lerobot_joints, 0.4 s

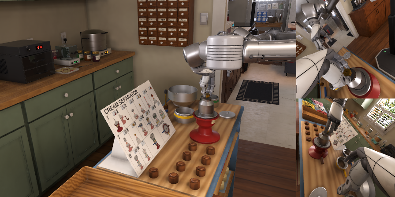R joints 48 69 -50 140 57 -66 42, 523 -189 267, 0 0 -100, 77 64 0, 83, tips 10 1 134, 26 100 135, 7 101 136, -11 43 71. L joints 79 57 -77 116 112 -52 -40, 537 64 244, 0 1 -100, 26 97 1, 20, tips 16 -33 134, 26 -69 135, 6 -68 135, -11 -47 60. Torso joints 817. Base. Camera 267 1254 679, 41 -84 -35, -90 -43 -2
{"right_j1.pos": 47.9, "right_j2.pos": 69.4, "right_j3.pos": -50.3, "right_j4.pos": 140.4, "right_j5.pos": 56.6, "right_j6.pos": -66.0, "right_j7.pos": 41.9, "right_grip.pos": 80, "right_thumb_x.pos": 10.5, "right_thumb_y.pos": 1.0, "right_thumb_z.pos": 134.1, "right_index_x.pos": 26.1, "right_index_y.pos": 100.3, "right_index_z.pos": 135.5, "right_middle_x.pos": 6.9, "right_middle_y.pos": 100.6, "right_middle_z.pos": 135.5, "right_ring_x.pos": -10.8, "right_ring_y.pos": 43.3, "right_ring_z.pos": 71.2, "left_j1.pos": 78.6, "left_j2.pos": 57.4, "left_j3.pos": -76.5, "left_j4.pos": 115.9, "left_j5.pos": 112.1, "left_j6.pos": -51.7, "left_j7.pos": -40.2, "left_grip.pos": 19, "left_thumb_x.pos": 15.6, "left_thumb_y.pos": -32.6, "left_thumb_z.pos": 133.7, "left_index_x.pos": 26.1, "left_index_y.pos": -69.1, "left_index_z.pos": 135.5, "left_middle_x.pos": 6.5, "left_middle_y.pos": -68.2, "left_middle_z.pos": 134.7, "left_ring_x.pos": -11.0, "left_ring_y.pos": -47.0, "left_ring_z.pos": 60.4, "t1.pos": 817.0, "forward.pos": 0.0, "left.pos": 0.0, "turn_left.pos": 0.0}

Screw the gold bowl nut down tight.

{"right_j1.pos": 48.2, "right_j2.pos": 69.5, "right_j3.pos": -50.1, "right_j4.pos": 140.7, "right_j5.pos": 56.9, "right_j6.pos": -66.2, "right_j7.pos": 42.1, "right_grip.pos": 81, "right_thumb_x.pos": 10.4, "right_thumb_y.pos": 0.3, "right_thumb_z.pos": 134.1, "right_index_x.pos": 26.0, "right_index_y.pos": 100.3, "right_index_z.pos": 135.5, "right_middle_x.pos": 6.9, "right_middle_y.pos": 100.8, "right_middle_z.pos": 135.5, "right_ring_x.pos": -10.8, "right_ring_y.pos": 43.2, "right_ring_z.pos": 71.2, "left_j1.pos": 80.2, "left_j2.pos": 43.3, "left_j3.pos": -71.3, "left_j4.pos": 97.7, "left_j5.pos": 125.7, "left_j6.pos": -87.4, "left_j7.pos": -88.4, "left_grip.pos": 5, "left_thumb_x.pos": 14.6, "left_thumb_y.pos": -47.4, "left_thumb_z.pos": 129.6, "left_index_x.pos": 23.9, "left_index_y.pos": -59.2, "left_index_z.pos": 132.6, "left_middle_x.pos": 6.5, "left_middle_y.pos": -62.0, "left_middle_z.pos": 132.5, "left_ring_x.pos": -11.0, "left_ring_y.pos": -47.1, "left_ring_z.pos": 60.4, "t1.pos": 814.8, "forward.pos": 0.2, "left.pos": 0.1, "turn_left.pos": 0.0}
